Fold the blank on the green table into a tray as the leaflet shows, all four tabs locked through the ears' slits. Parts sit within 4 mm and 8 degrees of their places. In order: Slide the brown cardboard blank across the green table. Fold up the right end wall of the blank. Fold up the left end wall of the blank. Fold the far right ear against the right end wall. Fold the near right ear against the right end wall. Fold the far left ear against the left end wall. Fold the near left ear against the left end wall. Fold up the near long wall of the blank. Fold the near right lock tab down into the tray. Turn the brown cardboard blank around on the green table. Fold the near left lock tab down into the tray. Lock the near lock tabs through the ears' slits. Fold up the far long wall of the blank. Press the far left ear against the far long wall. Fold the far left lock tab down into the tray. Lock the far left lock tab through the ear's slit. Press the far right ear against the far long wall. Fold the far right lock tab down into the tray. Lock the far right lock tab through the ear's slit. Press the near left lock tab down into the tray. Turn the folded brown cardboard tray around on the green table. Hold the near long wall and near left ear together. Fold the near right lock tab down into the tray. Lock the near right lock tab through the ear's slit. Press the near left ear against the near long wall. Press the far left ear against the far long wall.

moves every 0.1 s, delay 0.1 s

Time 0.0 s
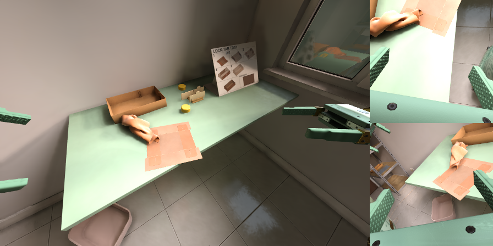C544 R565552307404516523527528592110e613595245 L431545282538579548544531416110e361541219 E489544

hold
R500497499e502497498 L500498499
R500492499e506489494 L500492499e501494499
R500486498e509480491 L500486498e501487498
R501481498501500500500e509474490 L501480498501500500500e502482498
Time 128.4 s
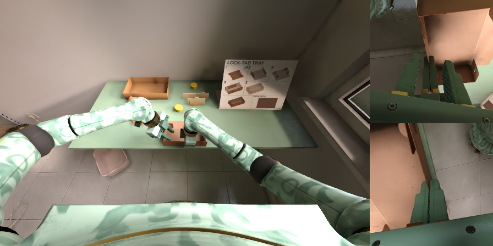C554 R502650324491600501499501400000e562601277 L481634326543590499535485593031e397573289 E500554

L488499505508515508500
L488499505508514508500
L488499504508514508504
L488498505508515508500
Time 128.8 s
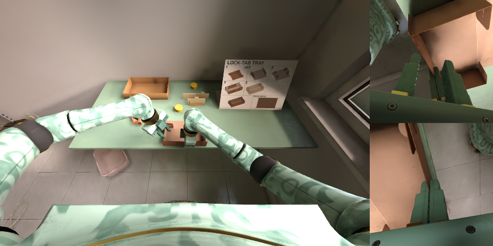C554 R502650324491600501499501400000e562601277 L476634328532595501556480581035e397570291 E500554

L487498505508515508500
L487499505508515509500
L488499505508514508500
L489498505508515508500
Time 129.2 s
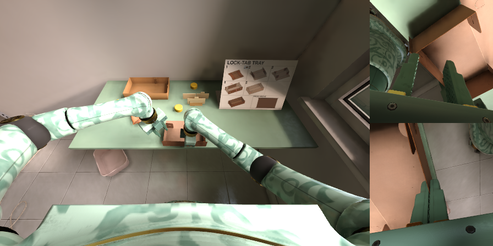C554 R502650324491600501499501400000e562601277 L470634331522597506574479564035e397568292 E500554

L488498506508515508503
L488498506508515508500
L488498506508515508500
L488498505508514508500
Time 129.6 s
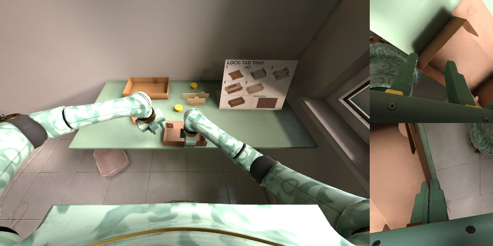C554 R502650324491600501499501400000e562601277 L465633333513598514588482543038e396566292 E500554

L488498506508514508500e496494500
L488498506508515508500
L488498506508515508500
L488497506508515508500
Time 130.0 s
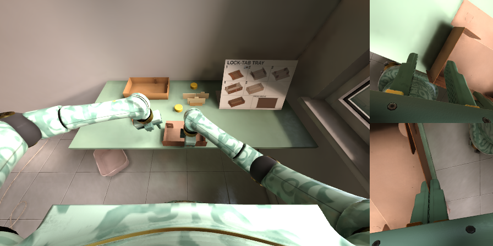C554 R502650324491600501499501400000e562601277 L460632336506597523597489521038e394564291 E500554

L490498505509514508503
L491499503510514508500
L493500499510513508500
L495501496511512508500
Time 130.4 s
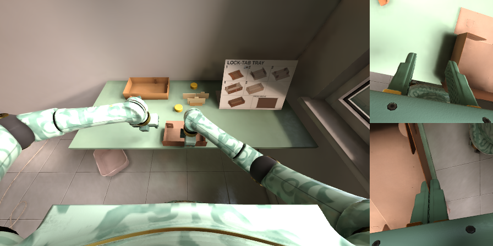C554 R502650324491600501499501400000e562601277 L456631338501594535600499499041e392564290 E500554

L497503493513511507503
L498503492513511507500
L499502493510509505500
L500500496505504503500
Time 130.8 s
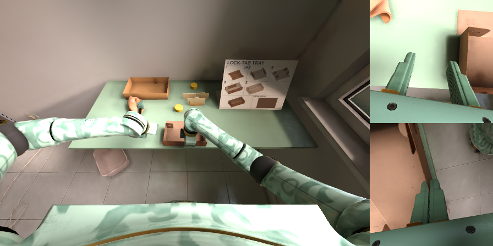C554 R502650325491600501499501400000e562601277 L455632335499586551598511483044e389566287 E500554

hold
hold
L500500500
L499501498503502501500
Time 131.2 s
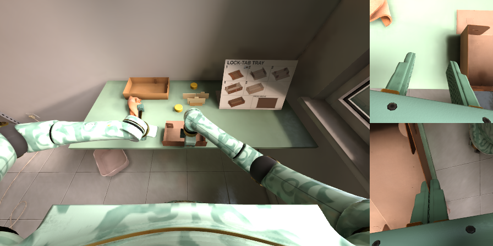C554 R502650324491600501499501400000e562601277 L455632335499585553597513482044e389567286 E500554

L499502494508507504500
L499502491512510506504
L500502490514511507500
L500502491514511507505
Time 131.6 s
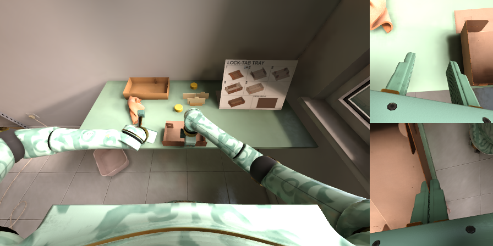C554 R502650325491600501499501400000e562601277 L455633332500577564594522474044e387569283 E500554

L500502491513511507500
L500502490513511507507
L500501490514511507500
L500502489514511507500
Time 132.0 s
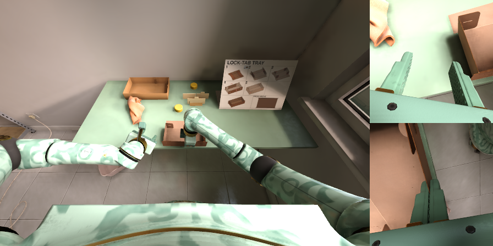C554 R502650324491600501499501400000e562601277 L455634328504563577586537465051e386572279 E500554

L500502490513511507500
L501502490513511507504
L501501490514511507500
L501501489514511507500e499502497
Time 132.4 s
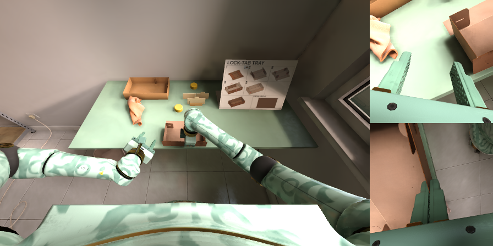C554 R502650325491600501499501400000e562601277 L455634324512548587575552461055e384574275 E500554

L501501488513511507500
L501501489513511507504
L501502489513511507500
L502502489513511507500
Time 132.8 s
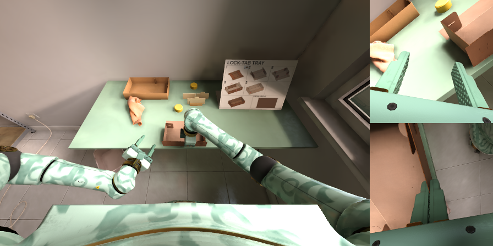C554 R502650325491600501499501400000e562601277 L456635319523532592563567461059e384575274 E500554

L504502490513511508500
L505502492513511508500
L506503495512511509500e503504499
L507504497511511509500e502505497
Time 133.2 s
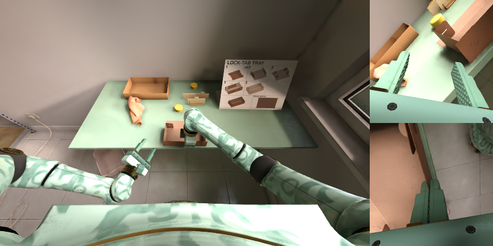C554 R502650325491600501499501400000e562601277 L457636315535517592549581466059e384577273 E500554

L509505498511511510500e502505497
L509505498511512510500e503505500
L509505498511511510500e503503502
L509505498511511510500e503503501
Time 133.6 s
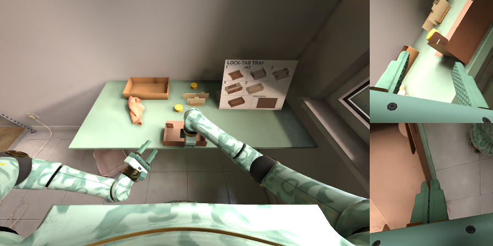C554 R502650324491600501499501400000e562601277 L461638314548508587531591474059e386579272 E500554

L509505497511511510500e502503499
L509505497511511510500e502503499
L509505497510511510500e503502502
L510505499510511510500e505501504
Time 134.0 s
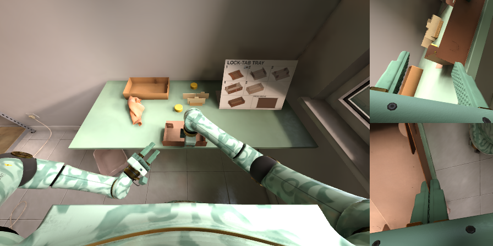C554 R502650325491600501499501400000e562601277 L465640313561502579514598486059e387581272 E500554

L512506501511511510500e506502505
L513506506509509508500e508503506
L515504511504505504500
L512501512501502502500
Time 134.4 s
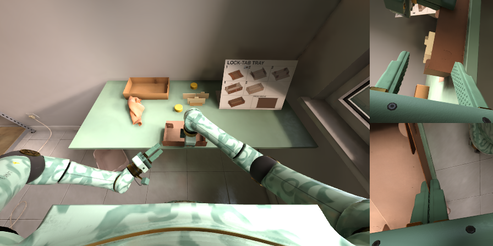C554 R502650325491600501499501400000e562601277 L470643314571500570501600499059e390582274 E500554

hold
L501500501
hold
hold
L510496503
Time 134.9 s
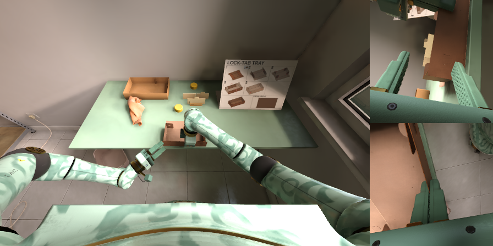C554 R502650325491600501499501400000e562601277 L472644317572501569500600500059e392583276 E500554

L518494507
L517494508
L510497508
L504499508
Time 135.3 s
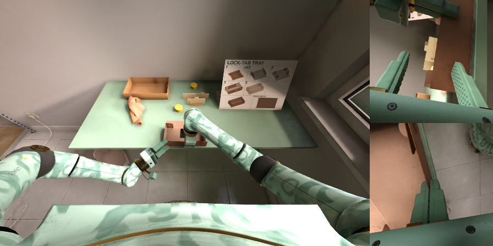C554 R502650325491600501499501400000e562601277 L477642319572501569500600500059e394583278 E500554

L501499507
L500498504
L500497501
L500496499
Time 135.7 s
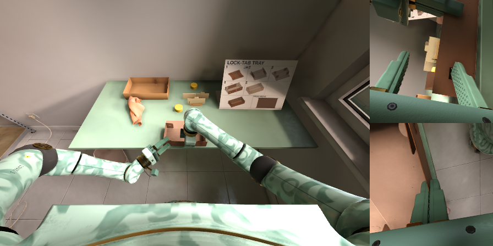C554 R502650325491600501499501400000e562601277 L479642322572501569500600499059e395583279 E500554

L500496499
hold
hold
L500501498
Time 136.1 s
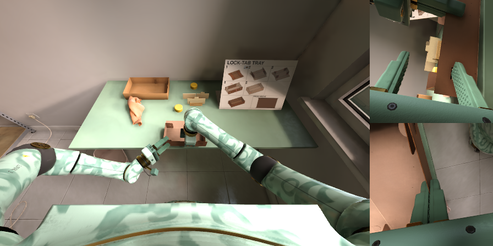C554 R502650325490600501499501400000e562601277 L479641322572501570499600499060e395582279 E500554

L500503495
L497504491
L494503489
L489503486
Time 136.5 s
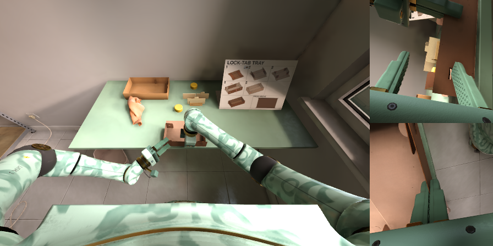C554 R502650324491600501499501400000e562601277 L478642320572501569499600499059e395583278 E500554

L487504485
L491502490
L497500497
hold
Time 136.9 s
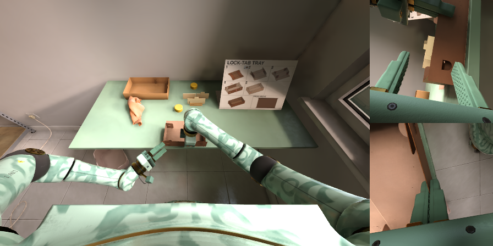C554 R502650325491600501499501400000e562601277 L474643315572501569500600499059e392583276 E500554

hold
L494496499496495496500
L489493498491491491500
L487491497489489489500
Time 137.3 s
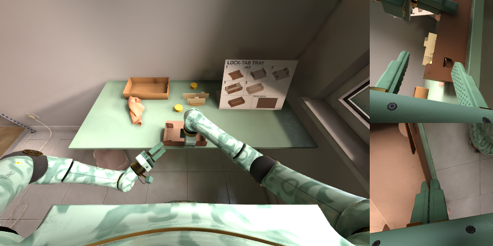C554 R502650324491600501499501400000e562601277 L472642315569501573503600495059e391583274 E500554

L487490498489488490500
L487491498489489490500
L487492498489489489500
L486492498489489489500e491497491
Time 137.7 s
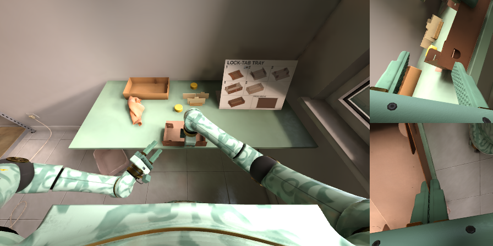C554 R502650325491600501499501400000e562601277 L466638314556505583520596481059e386583269 E500554

L487492497489489490497e492496492
L487492497489489490500
L487492497489488490500
L487492498489488490500
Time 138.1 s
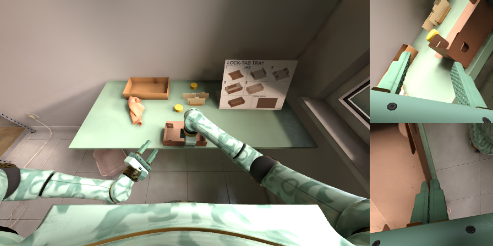C554 R502650325491600501499501400000e562601277 L461635314543512589538587470056e382581265 E500554

L487492498489489489500
L487493500490489489500
L487493502490489489497
L487493503490489489500
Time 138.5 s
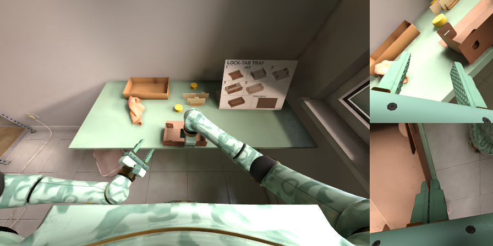C554 R502650325491600501499501400000e562601277 L455632314531521593557574464056e379579261 E500554

L487493504489489489500
L488493505490489489500
L487493505490489489496
L487494505489488489500
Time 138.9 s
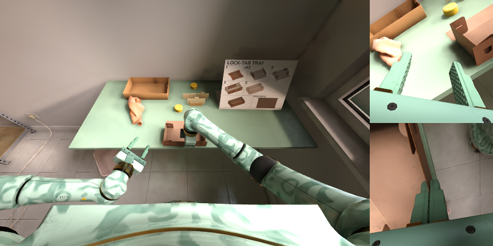C554 R502650325491600501499501400000e562601277 L450629316520532593573558464049e376577258 E500554

L488494504489489490500
L488494504490489489500
L487494505490489489496
L487493505490488489500
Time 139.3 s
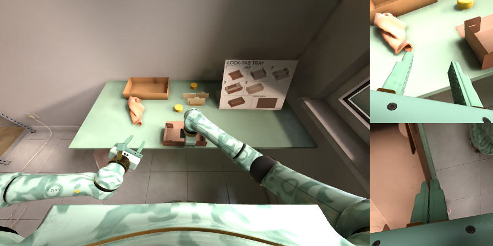C554 R502650325491600501499501400000e562601277 L444627318511544589587540470045e373574257 E500554

L488493504489488489500
L488494504489489489500
L489493504490489489497
L488493504490489490500
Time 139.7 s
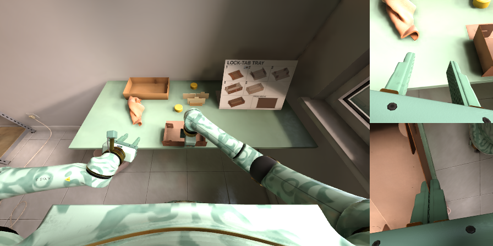C554 R502650325491600501499501400000e562601277 L439624320505557582596521480042e371569256 E500554

L489493503490489490500
L489494503489489489500
L490494503490490489500
L493496502494494493500
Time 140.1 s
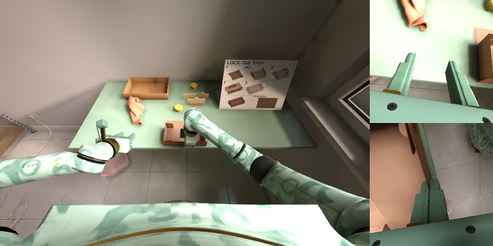C554 R502650325491600501499501400000e562601277 L434622321502568573600503494042e369564256 E500554

L498498501498498498497
L500499500500499500497
hold
L500500499
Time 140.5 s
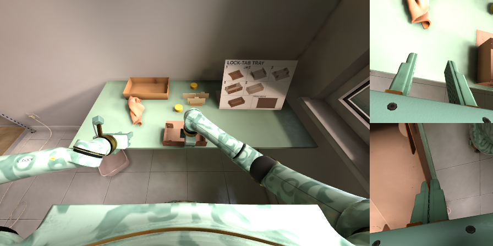C554 R502650325491600501499501400000e562601277 L433621322502571571600499499039e368562256 E500554

hold
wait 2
R497498499500508500500
R493497499500515500500
R491498498500518500500
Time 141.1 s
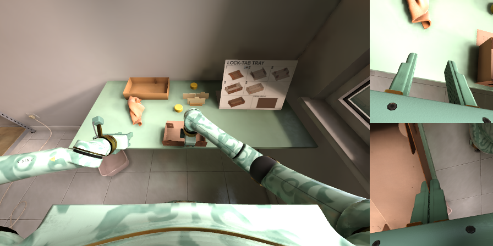C554 R502650324491600501495501400000e562601276 L433621322502571571600499498039e368562256 E500554

R491499498500519500500
R491499499500519500500
R491499501500518500500
R491500501499518500500
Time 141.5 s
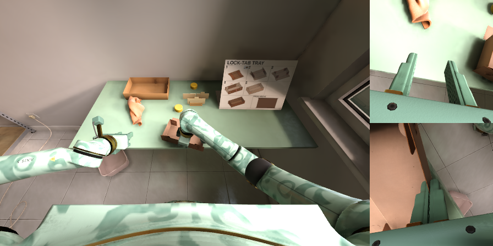C554 R498649324492600504468501405000e557602275 L433621322501571571600499498039e368562256 E500554

R492500501499518500500
R492500502500518500500
R492499503500518500500
R492499503500518500500
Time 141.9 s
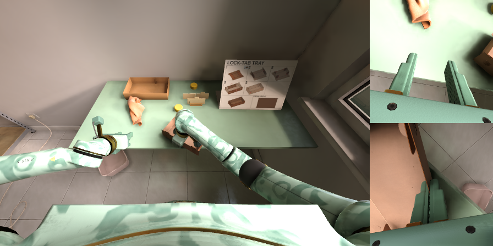C554 R494650325493600506444501417000e552602274 L433621322501571571600499498039e368562256 E500554

R492500504500518500500
R493500505500519500500
R493499505500518500500
R493499505500518500500
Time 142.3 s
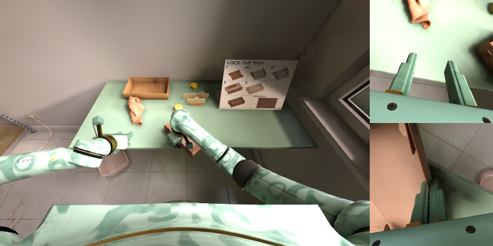C554 R491650327495600507424501436000e547602274 L433621322501571571600499498039e368562256 E500554

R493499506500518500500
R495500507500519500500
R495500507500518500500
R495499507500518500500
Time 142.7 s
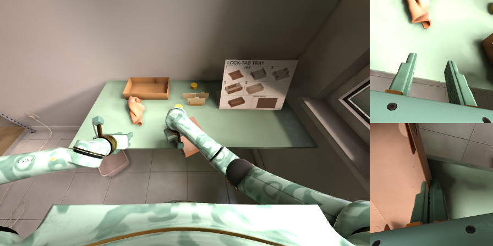C554 R488650329497600508409501459000e541600274 L433621322501571571600499498039e368562256 E500554

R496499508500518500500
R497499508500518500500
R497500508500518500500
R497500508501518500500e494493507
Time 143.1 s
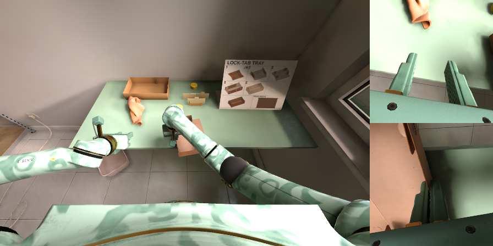C554 R486649333500600508401501484001e536598275 L433621322501571571600499498039e368562256 E500554

R498499509500519500500e497492510
R500499509500518500500e496492510
R500499509500518500500
R500500509500518500500
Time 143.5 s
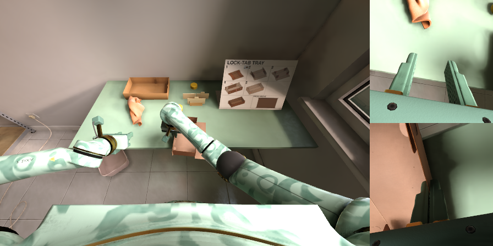C554 R485649336502600508401501512000e534594279 L433621322502571571600499498039e368562256 E500554

R501499509500518500500
R501499509500519501500e496491509
R503500509500519500500e500490511
R503500509500518500500
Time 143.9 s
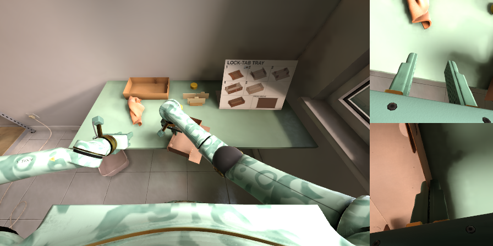C554 R486649340504600507408501538000e531591282 L433621322501571571600499499039e368562256 E500554

R504499509500518500500
R504499508500518500500
R504499508500518500500
R505500508500518500500
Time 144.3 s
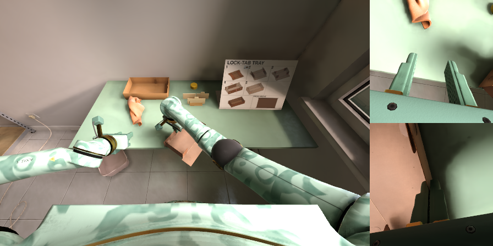C554 R487649344506600506421501562000e530586285 L433621322502571571600499498039e368562256 E500554

R506499508500518500500
R507499507500518500500
R507499507500518500500
R507500506500518500500
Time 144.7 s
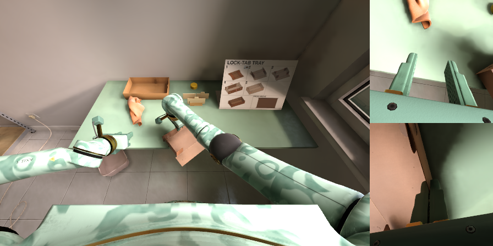C554 R490649348508600504441501581000e528582288 L433621322502571571600499498039e368562256 E500554

R508499506500518500500
R509500505500519500500
R509500505500519500500
R509499505500518500500
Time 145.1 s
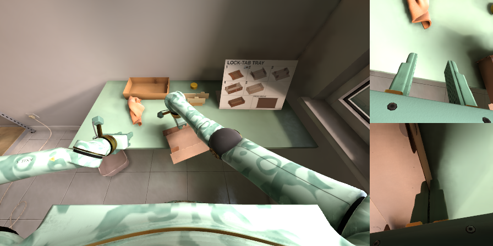C554 R493649350509600502465501594000e528579290 L433621322502571571600499498039e368562256 E500554

R510499504500518500500
R510501504500518500500
R510502503500517500500
R506501501500511500500
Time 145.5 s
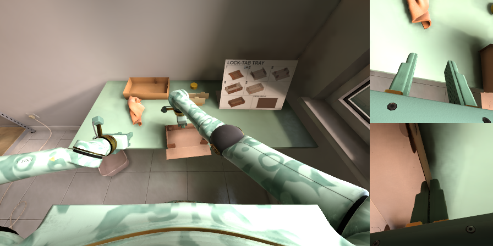C554 R497650352509600499491501600000e528577292 L433621322502571571600499498039e368562256 E500554

hold
hold
hold
R500500500500500501530
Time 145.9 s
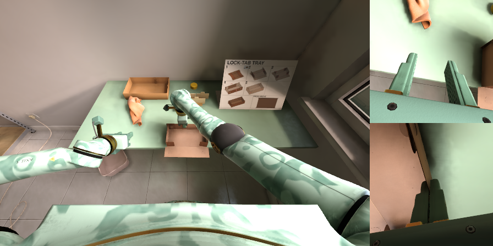C554 R499650352509600499501501600000e529577292 L433621322502571571600499498039e368562256 E500554

hold
R500500500
hold
R499489500500500500510
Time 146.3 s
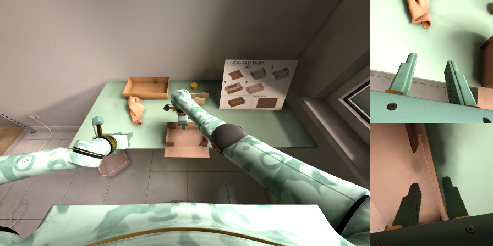C554 R499650352509600499501501600030e529577292 L433621322502571571600499498039e368562256 E500554

R500471500
R504456499e507513494
R512449499
R514459499
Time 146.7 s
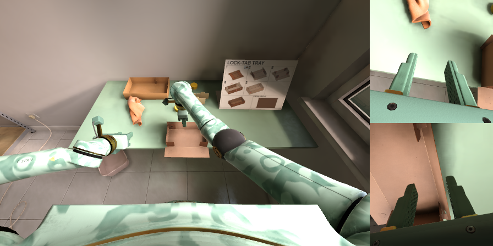C554 R499637352508600499501501600040e531581290 L433621322502571571600499498039e368562256 E500554

R509479500
hold
hold
hold
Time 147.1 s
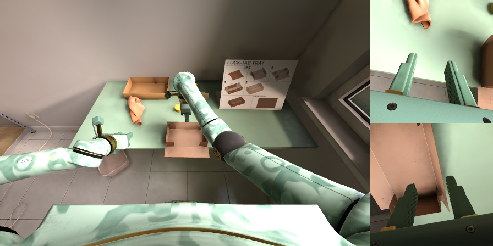C554 R502629353509600499501501600040e531583289 L433621322502571571600499498039e368562256 E500554

hold
R501499499500498500500
R501499500500496500500
R501499501500493500500
R502498502500489501500
